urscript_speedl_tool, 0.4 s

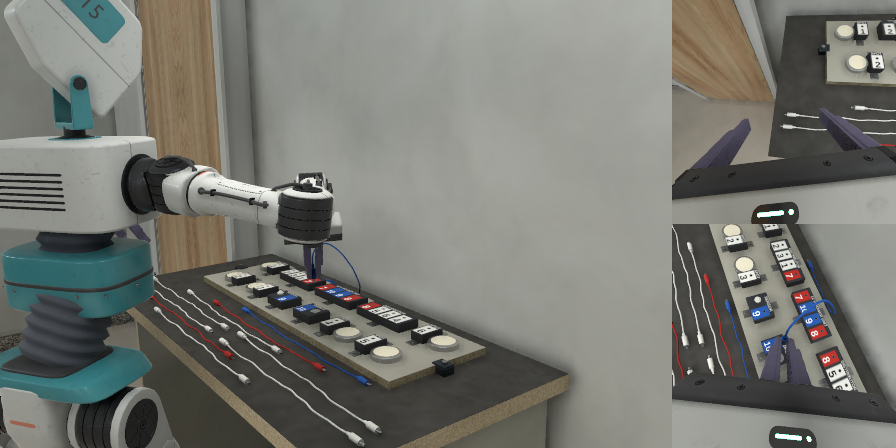R -65 422 1445, -3 86 51, 99 -3 10, 10. L -611 410 1820, 39 82 42, 73 0 -68, 128. Base. Camera 554, -1 21 98, 100 3 0

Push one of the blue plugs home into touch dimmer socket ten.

speedl(in_tool([-0.059, -0.031, 0.105, 0.03, 0.16, 0.10]), a=5) # right
rq_move(254) # right
speedl(in_tool([0.000, 0.000, 0.000, 0.00, 0.00, 0.00]), a=5) # left
rq_move(0) # left
set_base([0.000, 0.000, 0.000])
